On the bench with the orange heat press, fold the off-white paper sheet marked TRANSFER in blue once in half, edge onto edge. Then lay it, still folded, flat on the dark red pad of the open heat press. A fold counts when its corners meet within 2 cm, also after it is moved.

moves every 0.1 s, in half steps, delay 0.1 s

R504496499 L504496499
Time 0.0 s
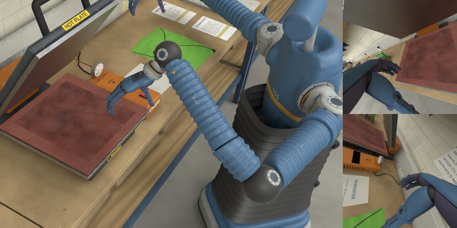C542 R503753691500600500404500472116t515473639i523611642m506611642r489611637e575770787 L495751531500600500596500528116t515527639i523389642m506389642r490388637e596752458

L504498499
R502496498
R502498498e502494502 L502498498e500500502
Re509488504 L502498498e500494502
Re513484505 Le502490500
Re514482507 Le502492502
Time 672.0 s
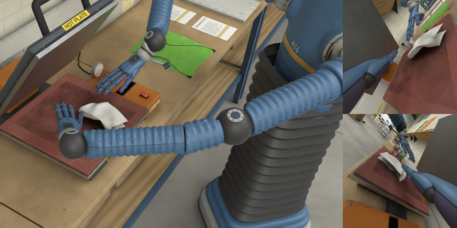C542 R485790593478596483432472432031t562620584i527661611m504672617r482663612e534709735 L441784517476591534518538409032t562380584i527340612m504327618r482338612e574729497

R492504444498496502500 L500494490e457494587
R491502447498496502500 Le474500552
R491500447498496500500
R492496444498496502500
R493500446498496502500e485510446 L515492503
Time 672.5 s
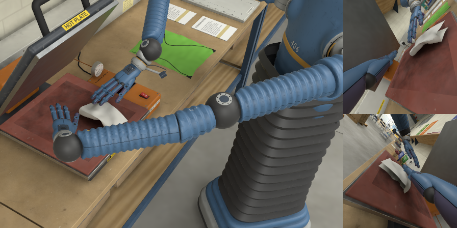C542 R481791577477596481435471430031t562620584i527661611m504672617r482663612e528710719 L438783515476591533518538409032t562380584i527340612m504327618r482338612e567727509

R494506452e484510452 L515494503e493506514
R493510467498498502500e488512462 Le497508505
R498524482
R496512491498500500500
R501512494
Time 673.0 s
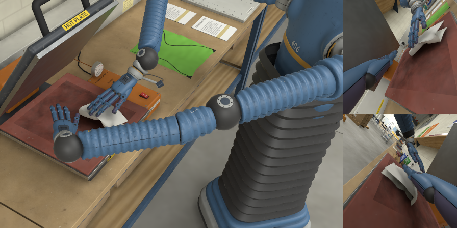C542 R479794568476595480436470429031t562620584i527661611m504672617r482663612e526712712 L438784515476591533519538409032t562380584i527340612m504327618r482338612e568728508

R502514498
R500512498
R500512498
R502512498
R502512498
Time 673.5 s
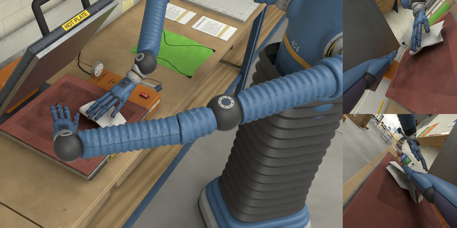C542 R478798567477595480436469429031t562620584i527661611m504672617r482663612e526717710 L438783514476591533518538409032t562380584i527340612m504327618r482338612e568727508

R502510498 L513494503
R502506500
hold
hold
hold
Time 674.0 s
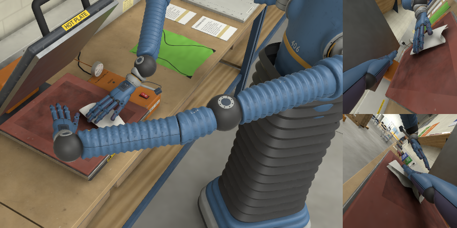C542 R478801566477595479436469429031t562620584i527661611m504672617r482663612e526718710 L438783514476591533518538409032t562380584i527340612m504327618r482338612e568727507

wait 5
R502494502
R502490502
R502486502
R502486500
R504486499
R504488501
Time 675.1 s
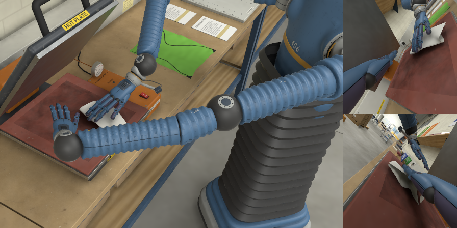C542 R478799567477595480436469429031t562620584i527661611m504672617r482663612e526717711 L438783514476591533518538409032t562380584i527340612m504327618r482338612e568727507

R502488502
R502488502
R504488499
R504488501
R502486502
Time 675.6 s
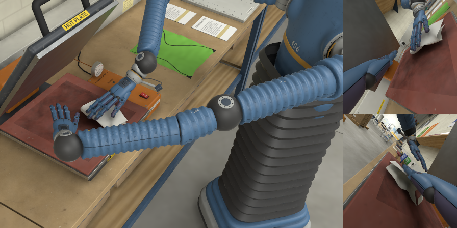C542 R479797567477595479436469429031t562620584i527661611m504672617r482663612e526715711 L438783514476591533518538409032t562380584i527340612m504327618r482338612e568727507

R502486502
R502486502
R502484502
R502482502
R504484499
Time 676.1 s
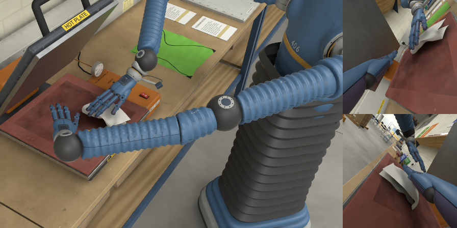C542 R479794567477595479436469429031t562620584i527661611m504672617r482663612e526713712 L438783514476591533518538409032t562380584i527340612m504327618r482338612e568727507

R502488500
hold
hold
hold
hold
R513494522502502502500
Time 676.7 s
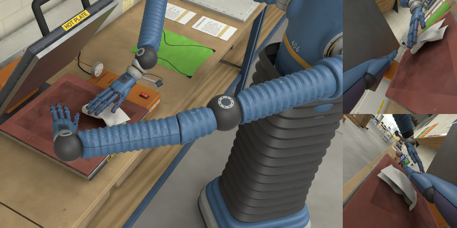C542 R479792567477595479436469429031t562620584i527661611m504672617r482663612e526712712 L438783514476591533518538409032t562380584i527340612m504327618r482338612e568727507

R519492543504504501500e508490527
R522492555506506501500e509486533 L513494505500500500500e487500527
R521490553506504501500e509486533 Le493504514
R524498554506504501500e511496534
R520488549506504501500e511490534 L511492504e492502518
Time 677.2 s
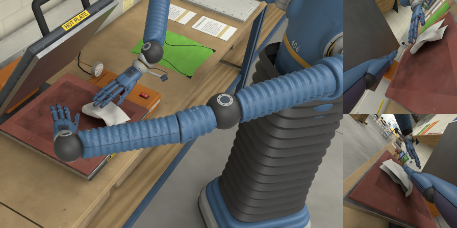C542 R484791581475596485434472431031t562620584i527661611m504672617r482663612e529710722 L438783515476591533518538409032t562380584i527340612m504327618r482338612e567727509

R521490551506506501500e511488532 Le495502515
R522498548506504501500
R514500538504502501500
R510510527502502500500
R505518515
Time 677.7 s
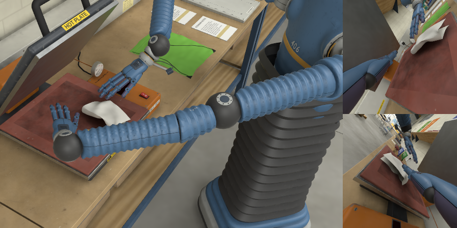C542 R488792592474596489432474432031t562620584i527661611m504672617r482663612e533708731 L438783514476591533518538409032t562380584i527340612m504327618r482338612e567727509

R504518507
R505518503
R504518499
R502518500
R502516500
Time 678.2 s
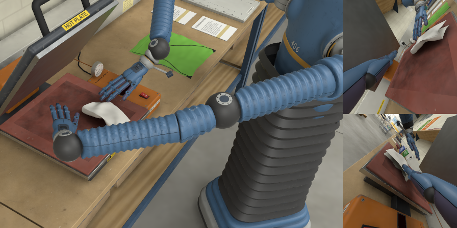C542 R488797593474596489431474432031t562620584i527661611m504672617r482663612e533712732 L438783515476591533518538409032t562380584i527340612m504327618r482338612e567727509

R504516499
R504516497
R502514498
R502510498
R502508500
